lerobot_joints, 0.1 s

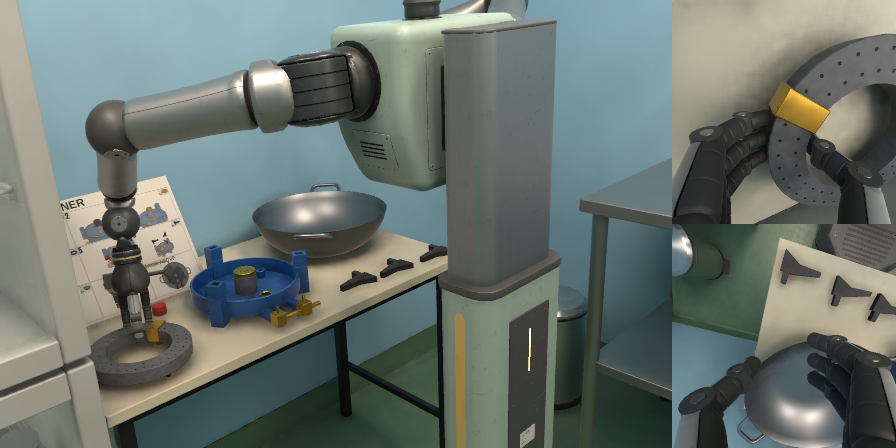R joints 123 59 -133 112 -71 10 29, 474 -361 238, 0 0 -100, -34 94 0, 48, tips 0 -33 145, 23 32 146, 0 32 146, -23 32 146. L joints 82 44 -118 71 -69 6 96, 505 416 33, -20 10 -98, -90 38 22, 33, tips 0 27 144, 23 -21 146, 0 -24 146, -23 -23 146. Torso joints 747. Base. Camera -767 910 684, 73 -61 -32, -66 -75 -7
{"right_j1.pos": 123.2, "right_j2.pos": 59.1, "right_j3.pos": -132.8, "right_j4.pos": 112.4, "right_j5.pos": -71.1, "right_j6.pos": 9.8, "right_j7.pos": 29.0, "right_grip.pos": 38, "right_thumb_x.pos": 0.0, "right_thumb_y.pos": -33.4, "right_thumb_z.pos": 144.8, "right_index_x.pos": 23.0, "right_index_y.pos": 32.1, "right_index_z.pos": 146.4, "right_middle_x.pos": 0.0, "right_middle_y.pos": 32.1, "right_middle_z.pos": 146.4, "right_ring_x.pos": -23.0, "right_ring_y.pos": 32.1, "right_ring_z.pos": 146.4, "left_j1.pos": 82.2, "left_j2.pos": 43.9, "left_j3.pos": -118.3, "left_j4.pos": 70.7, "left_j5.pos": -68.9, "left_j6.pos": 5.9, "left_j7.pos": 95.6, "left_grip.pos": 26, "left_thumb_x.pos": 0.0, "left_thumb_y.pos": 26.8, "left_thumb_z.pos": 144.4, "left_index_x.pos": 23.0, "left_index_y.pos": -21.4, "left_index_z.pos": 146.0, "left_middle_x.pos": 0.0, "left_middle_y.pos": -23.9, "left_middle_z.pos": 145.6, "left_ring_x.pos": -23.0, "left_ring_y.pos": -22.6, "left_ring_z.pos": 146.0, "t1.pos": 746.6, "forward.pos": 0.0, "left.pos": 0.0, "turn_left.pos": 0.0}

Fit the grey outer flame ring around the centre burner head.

{"right_j1.pos": 123.2, "right_j2.pos": 59.1, "right_j3.pos": -132.8, "right_j4.pos": 112.3, "right_j5.pos": -71.0, "right_j6.pos": 9.8, "right_j7.pos": 29.0, "right_grip.pos": 38, "right_thumb_x.pos": 0.0, "right_thumb_y.pos": -33.3, "right_thumb_z.pos": 144.9, "right_index_x.pos": 23.0, "right_index_y.pos": 32.5, "right_index_z.pos": 146.6, "right_middle_x.pos": 0.0, "right_middle_y.pos": 32.5, "right_middle_z.pos": 146.6, "right_ring_x.pos": -23.0, "right_ring_y.pos": 32.5, "right_ring_z.pos": 146.6, "left_j1.pos": 82.6, "left_j2.pos": 43.1, "left_j3.pos": -118.4, "left_j4.pos": 69.9, "left_j5.pos": -70.2, "left_j6.pos": 6.6, "left_j7.pos": 95.4, "left_grip.pos": 13, "left_thumb_x.pos": 0.0, "left_thumb_y.pos": -10.7, "left_thumb_z.pos": 124.5, "left_index_x.pos": 23.0, "left_index_y.pos": 0.1, "left_index_z.pos": 138.0, "left_middle_x.pos": 0.0, "left_middle_y.pos": -4.2, "left_middle_z.pos": 138.6, "left_ring_x.pos": -23.0, "left_ring_y.pos": -1.1, "left_ring_z.pos": 138.0, "t1.pos": 746.6, "forward.pos": 0.0, "left.pos": 0.0, "turn_left.pos": 0.0}
